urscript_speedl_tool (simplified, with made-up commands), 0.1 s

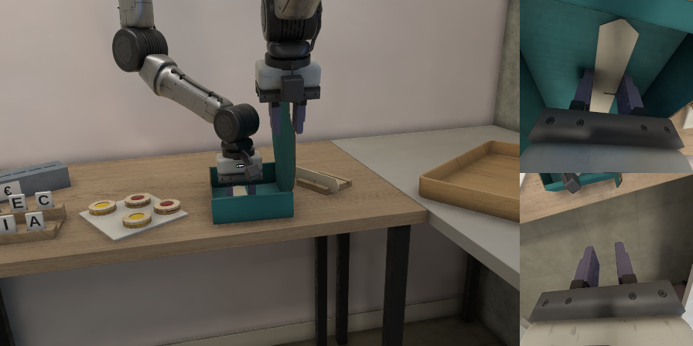R 37 158 723, -3 97 22, 99 0 13, 26. L -57 366 915, 0 100 0, -99 0 -13, 36. Base. Camera 1181, -1 32 95, 100 4 0

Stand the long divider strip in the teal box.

right: speedl(in_tool([0.035, -0.033, 0.014, 0.09, 0.10, 0.29]), a=5)
right: rq_move(182)
left: speedl(in_tool([0.000, -0.003, -0.035, 0.00, 0.00, 0.00]), a=5)
left: rq_move(166)
set_base([0.000, 0.000, 0.00])
